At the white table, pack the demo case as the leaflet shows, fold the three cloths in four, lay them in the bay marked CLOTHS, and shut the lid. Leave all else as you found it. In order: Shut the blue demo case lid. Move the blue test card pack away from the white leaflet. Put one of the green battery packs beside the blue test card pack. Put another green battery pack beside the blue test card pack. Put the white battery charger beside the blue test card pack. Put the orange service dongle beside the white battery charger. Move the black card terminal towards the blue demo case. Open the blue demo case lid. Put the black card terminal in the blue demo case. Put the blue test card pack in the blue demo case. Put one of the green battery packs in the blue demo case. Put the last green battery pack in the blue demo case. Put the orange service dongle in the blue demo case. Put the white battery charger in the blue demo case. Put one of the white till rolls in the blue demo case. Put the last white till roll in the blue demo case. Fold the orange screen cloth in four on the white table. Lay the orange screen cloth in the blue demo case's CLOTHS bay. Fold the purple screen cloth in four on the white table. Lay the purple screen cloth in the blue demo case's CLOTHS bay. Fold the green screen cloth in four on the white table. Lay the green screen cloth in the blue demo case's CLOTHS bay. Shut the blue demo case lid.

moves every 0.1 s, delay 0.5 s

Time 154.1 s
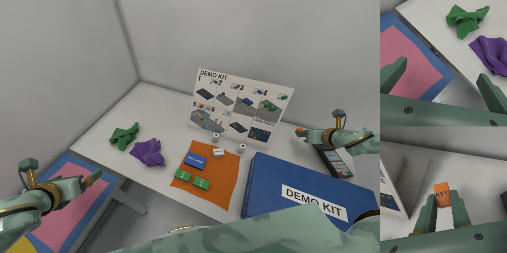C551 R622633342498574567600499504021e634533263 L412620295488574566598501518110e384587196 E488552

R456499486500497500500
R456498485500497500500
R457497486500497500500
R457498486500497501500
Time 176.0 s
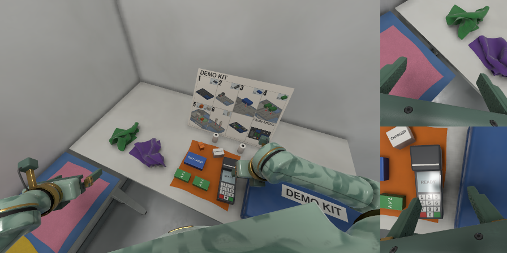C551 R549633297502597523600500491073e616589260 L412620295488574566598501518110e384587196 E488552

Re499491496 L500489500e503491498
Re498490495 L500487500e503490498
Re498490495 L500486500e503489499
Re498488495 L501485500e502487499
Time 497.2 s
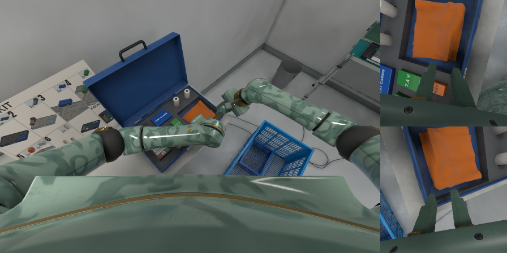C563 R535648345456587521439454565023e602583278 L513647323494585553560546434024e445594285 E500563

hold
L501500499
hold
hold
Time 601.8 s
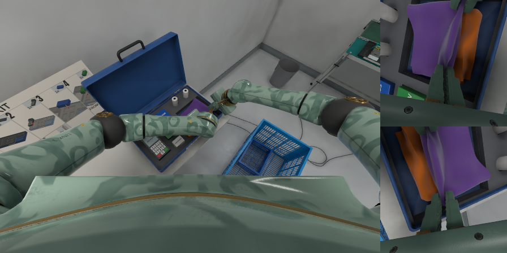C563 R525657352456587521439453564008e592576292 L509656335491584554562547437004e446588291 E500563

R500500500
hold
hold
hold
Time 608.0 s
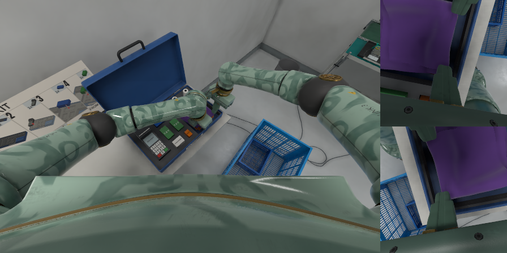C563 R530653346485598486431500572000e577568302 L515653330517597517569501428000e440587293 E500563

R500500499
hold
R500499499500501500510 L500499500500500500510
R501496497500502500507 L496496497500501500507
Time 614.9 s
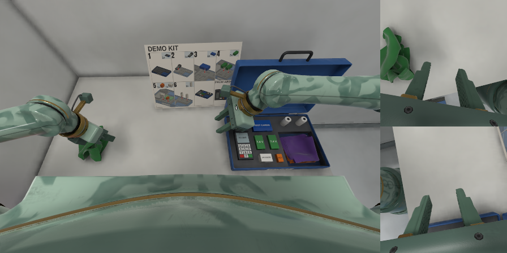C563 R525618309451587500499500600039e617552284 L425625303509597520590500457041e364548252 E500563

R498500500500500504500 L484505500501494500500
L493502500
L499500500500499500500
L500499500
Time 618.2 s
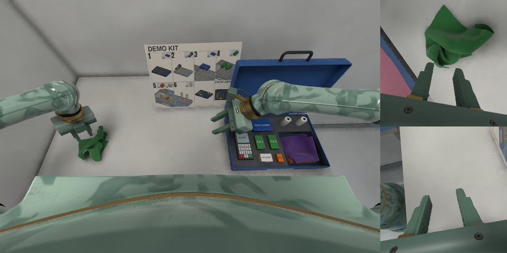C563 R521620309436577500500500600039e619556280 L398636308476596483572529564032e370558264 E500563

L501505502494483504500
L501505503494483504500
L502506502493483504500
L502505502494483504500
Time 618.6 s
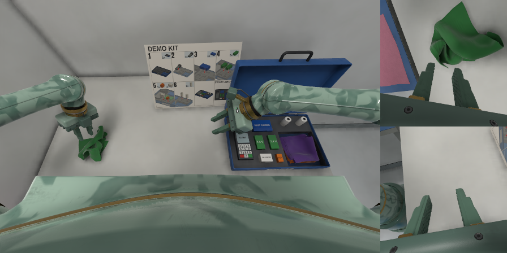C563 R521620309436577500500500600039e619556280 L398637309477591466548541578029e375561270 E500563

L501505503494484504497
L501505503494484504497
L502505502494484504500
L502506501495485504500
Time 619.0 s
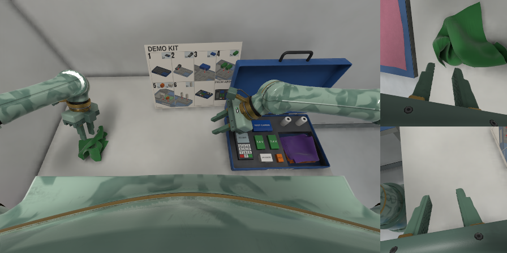C563 R521620309436577500500500600039e619556280 L399640310482586452523551583029e380563277 E500563

L502507499495487503500
L501510495497491502500
L501512491499495502500
L501513488
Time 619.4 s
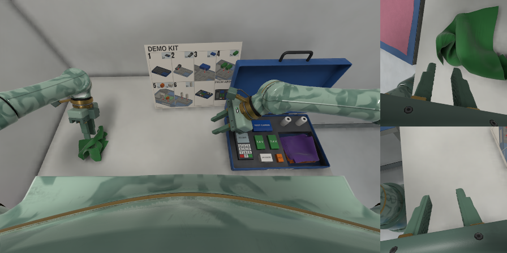C563 R521620309436577500500500600039e619556280 L399642312491579440498560580026e385565283 E500563

L500512488500500500500
L500510491
L500506495
L500502497
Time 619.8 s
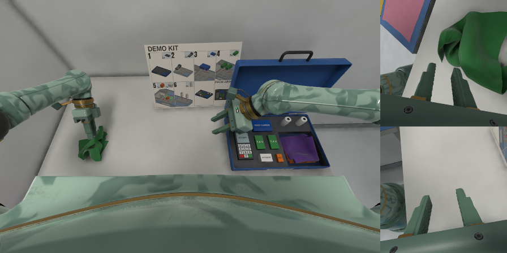C563 R521620309436577500500500600039e619556280 L400645312499575433481565573026e390568286 E500563

L500500499
hold
hold
L502500495500500500503
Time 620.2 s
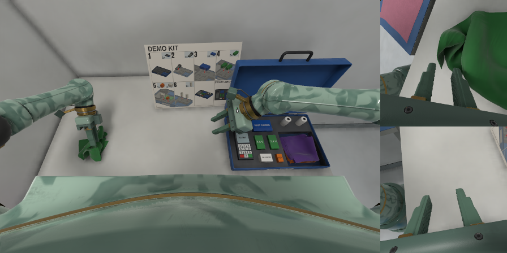C563 R521620309436577500500500600039e619556280 L400651306500574433478566572026e390570284 E500563

L503501489
L502505488
L501509489
L500510490
L500508492500500500483
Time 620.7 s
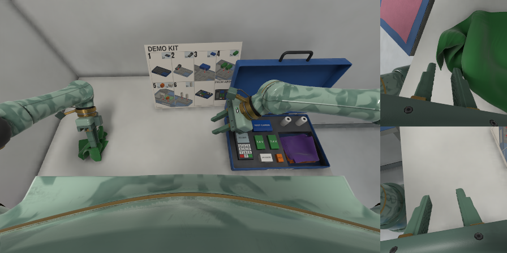C563 R521620309436577500500500600039e619556280 L400652306500574433479566572026e389571283 E500563

L500505496
L499502500
hold
L500500500
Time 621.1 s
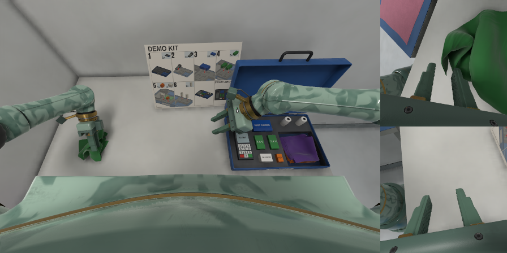C563 R521620309436577500500500600039e619556280 L401654302500574433479566572027e387571280 E500563

L501500500500500500494
L500500500500500500494
L500499500500500500495
hold
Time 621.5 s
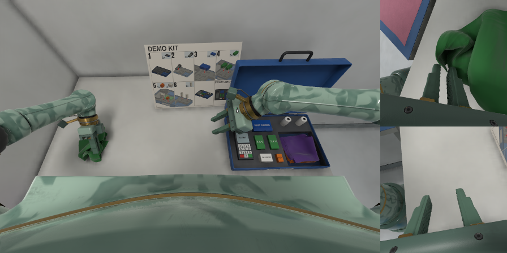C563 R521620309436577500500500600039e619556280 L401657299500574433479566572012e388573279 E500563

hold
hold
hold
hold
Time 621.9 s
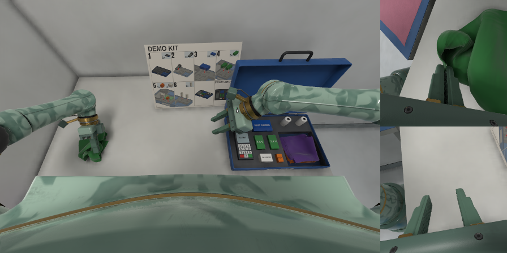C563 R521620309436577500500500600039e619556280 L401657299500574433479566572002e388573280 E500563

L500498500501502498500
R500500499 L499495501502504496500
R500500499500500501500 L499491502502507493500
L499487503503510490500
R501499500500500501500 L499485503504512488500
R501500500500500501500 L498484504504513488500
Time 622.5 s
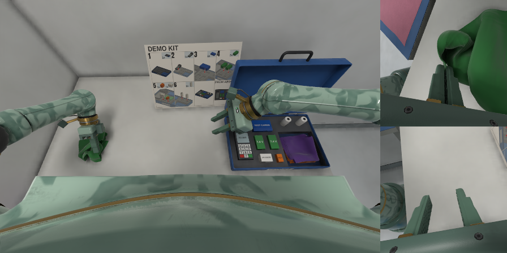C563 R521620309436577500500500600039e619556280 L401657299500574433479566572002e388573280 E500563

R501500499500500502500 L498484504503513488500
L499484504503513488500
R501500500500500501500 L499483503504513488500
R501500500500500501500 L499481503505513488500
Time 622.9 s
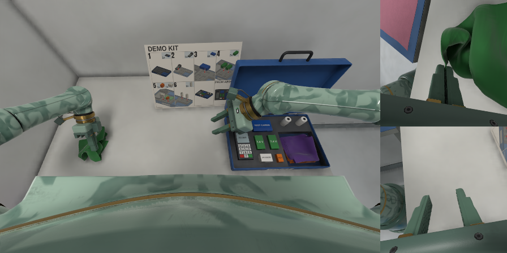C563 R521620309435576500500500600039e620557279 L400652301501577436497564577001e385570278 E500563

R500500499500500502500 L500478503505513488500
L500475503506512489500
R501500500500500501500 L500472503507513490500
R501500500500500501500 L501470504507513490500
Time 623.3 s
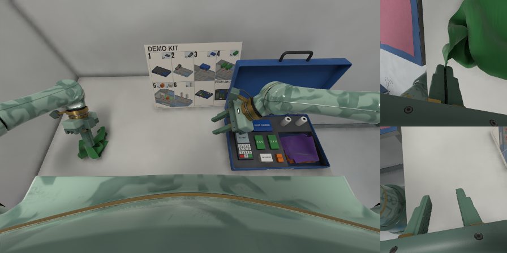C563 R521620309433574500500500600039e620557278 L400645302503580440524558578001e380566275 E500563

R500500499500500502500 L501470503507513489500
L501470503507513489500
R500499499500500501500 L503471503506513490500
R500500499500500501500 L504472502505514492500
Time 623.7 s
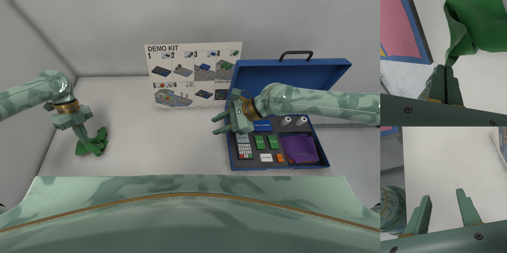C563 R522620309432573500500500600039e621557277 L399635304506584447548544576001e375561271 E500563

R500500500500500502500 L507473502504515493500
L510475502503516494500
R501500499500500501500 L511476501503517494500
R501500499500500501500 L510476501503517495500
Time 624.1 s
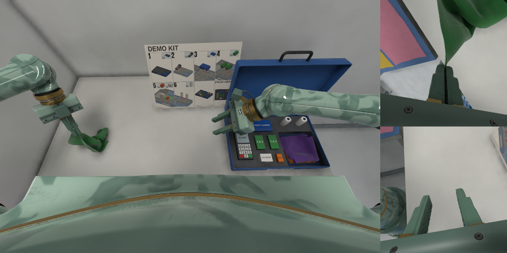C563 R522620309430572500500500600039e621558277 L400622306510589455569527567001e370554266 E500563

R500500499500500502500 L510476501503517495500
L512476501503517495500
R500500500500500501500 L512477501503517495500
R501500500500500501500 L512477501502517495500
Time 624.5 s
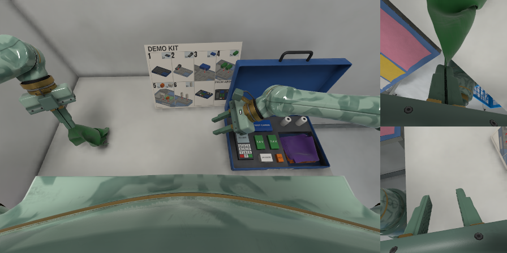C563 R522620309429570500500500600039e621558276 L404610307509590458586514549001e368550264 E500563

R501500499500500502500 L515479501501517496500
R500500499 L518483500501517498500
R500500500500500501500 L520485500500518499500e507491517
R500500500500500501500 L522487500499518500500e510486522
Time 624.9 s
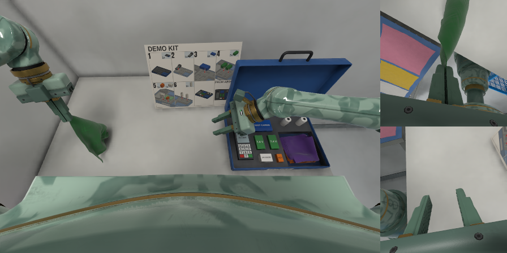C563 R522621309427568500500500600039e622559275 L408599307505592461596505526001e368547266 E500563

R500500499500500502500 L524488500499518500500e512486523
L524488499498518500500e513484523
R501500499500500501500 L524488499498518500500e513481522
R501500500500500501500 L524489500499518500500e515481522
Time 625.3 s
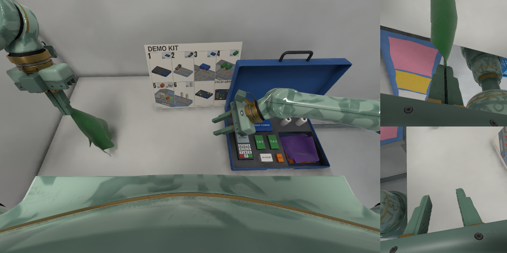C563 R522621309426567500500500600039e622559274 L414591307500593462600501502001e370544270 E500563

R500499500500500502500 L524490500499518500500e518479522
L523491499498517501500e519480521
R500500499500500501500 L523494499498517502500e524482523
R500501499500500501500 L524497499497518502500e526482523
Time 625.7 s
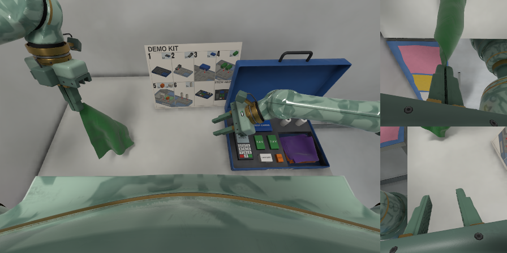C563 R522621309424565500500500600039e622560274 L426586307488592462596501471001e375538280 E500563

R501500499500500502500 L524497499497518502500e528482521
L524498499498518502500e531483520
R500500500500500501500 L524498499498518502500e531484518
R500500500500500502500 L523498500497517502500e533488517
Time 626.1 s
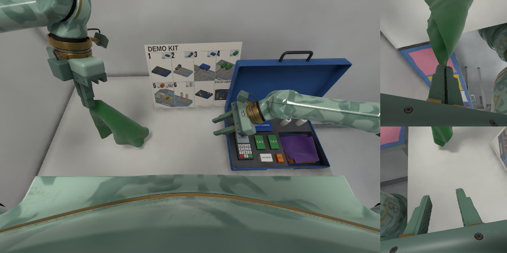C563 R522621309423564500500500600039e622560273 L436581307477591465584501446001e384529290 E500563

L523498500497517503500e531490515
R500500499500500501500 L523499499498518503500e533489513
R500499499500500501500 L521499499499518502500e531490510
R500499499500500502500 L520499499499518502500e528496509
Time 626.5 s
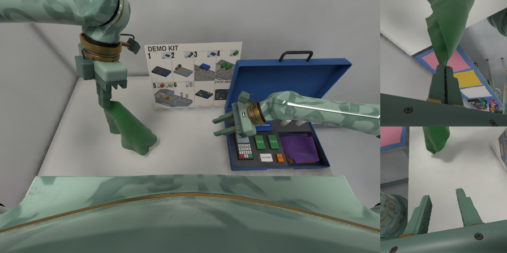C563 R522621308422562500500500600039e623561272 L447581306464588470566501425001e396521300 E500563

L519499499499518502500e529494507
R500500499500500501500 L519500499499518502500e529492505
R501500499500500501500 L518500499500517502500e527495504
R500500499500500501500 L517499499500515502500e523500504
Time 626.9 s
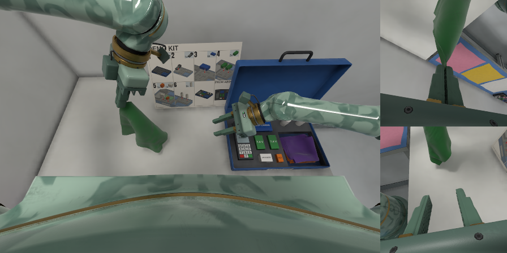C563 R522621308420560500500500600039e623562271 L457580306452585478543500410001e411515306 E500563

R500500500500500501500 L512499499500511501500e517499502
R500500500 L507500499500508501500e511498501
L503500500e506498500
hold
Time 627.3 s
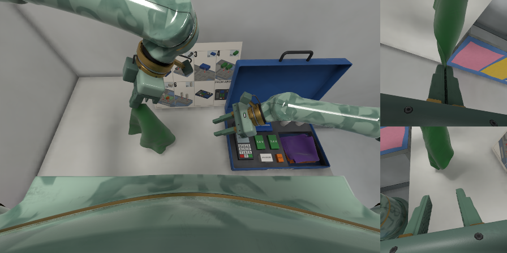C563 R522621308419559500500500600039e623562271 L465580305445583491516500401001e425512309 E500563

hold
L500499499
hold
hold
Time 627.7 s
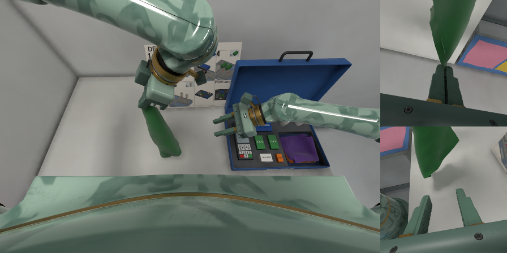C563 R522622308418558500499500600039e623563270 L470580305442582500500500400001e433512310 E500563

hold
hold
hold
hold
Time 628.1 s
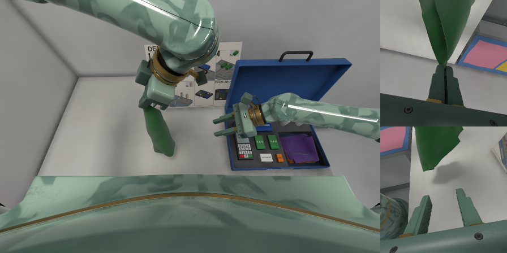C563 R522621308418558500499500600039e623563270 L470580305443582500501500400001e433511310 E500563

hold
hold
hold
hold
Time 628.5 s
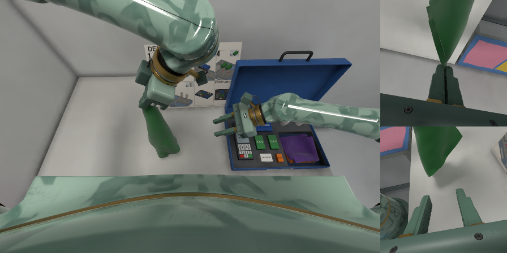C563 R522621308418558500500500600039e623563270 L470580305443582500501500400001e433511310 E500563

hold
hold
hold
hold
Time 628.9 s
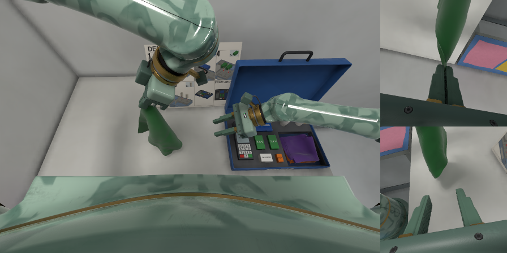C563 R522621308418558500500500600039e623563270 L470580305443582500501500400001e433511310 E500563

hold
hold
hold
hold
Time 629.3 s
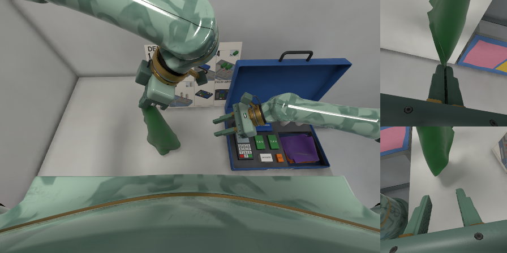C563 R522621308418558500500500600039e623563270 L470580305443582500501500400001e433511310 E500563

hold
hold
hold
hold
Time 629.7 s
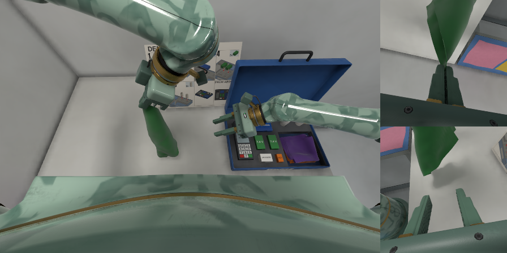C563 R522621308418558500499500600039e623563270 L470580305443582500501500400001e433511310 E500563

hold
hold
hold
hold
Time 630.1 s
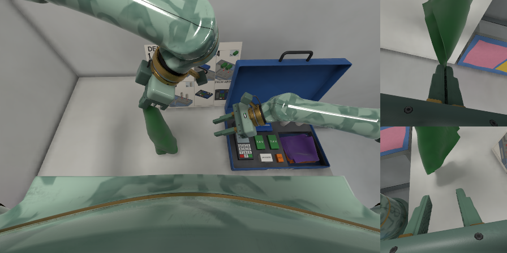C563 R522621308418558500500500600039e623563270 L470580305443582500501500400001e433511310 E500563

hold
hold
hold
hold
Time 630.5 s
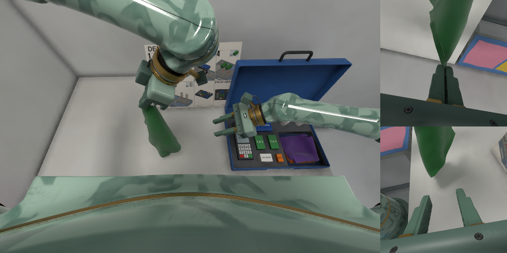C563 R522621308418558500500500600039e623563270 L470580305443582500501500400001e433511310 E500563

hold
hold
hold
hold
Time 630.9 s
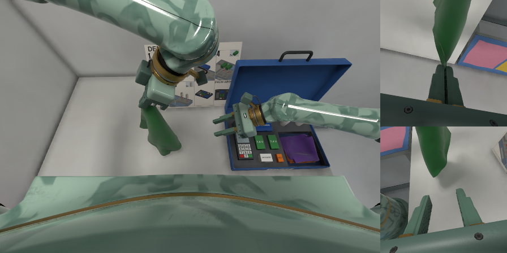C563 R522621308418558500500500600039e623563270 L470580305443582500501500400001e433511310 E500563

hold
hold
hold
hold
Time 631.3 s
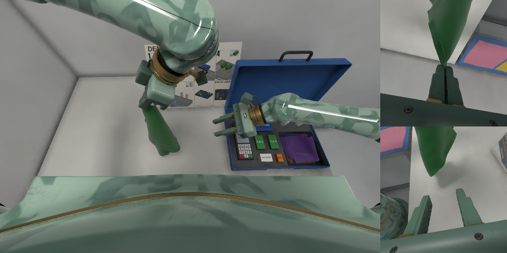C563 R522621308418558500499500600039e623563270 L470580305443582500501500400001e433511310 E500563

hold
hold
hold
hold
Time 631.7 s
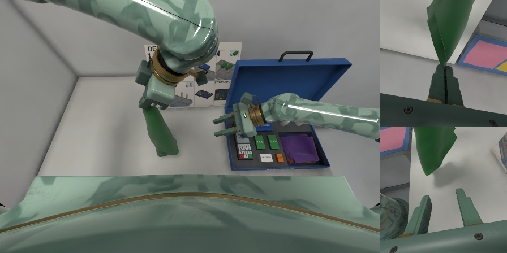C563 R522621308418558500499500600039e623563270 L470580305443582500501500400001e433511310 E500563

hold
hold
hold
hold
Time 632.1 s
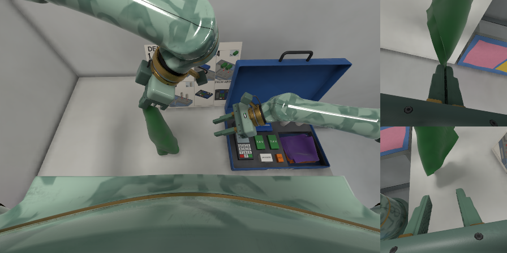C563 R522621308418558500499500600039e623563270 L470580305443582500501500400001e433511310 E500563

hold
hold
hold
hold
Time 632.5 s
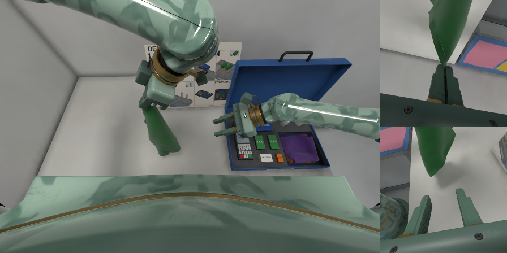C563 R522621308418558500499500600039e623563270 L470580305443582500501500400001e433511310 E500563

hold
hold
hold
hold
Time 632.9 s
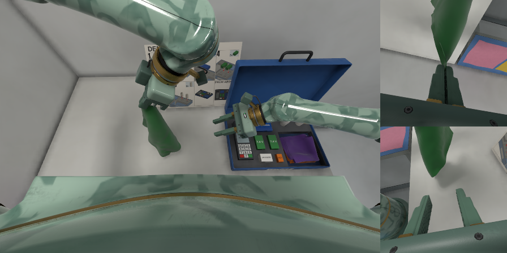C563 R522621308418558500499500600039e623563270 L470580305443582500501500400001e433511310 E500563

hold
hold
hold
hold
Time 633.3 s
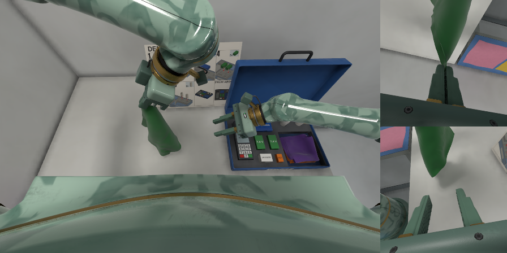C563 R522621308418558500499500600039e623563270 L470580305443582500501500400001e433511310 E500563

hold
hold
hold
hold
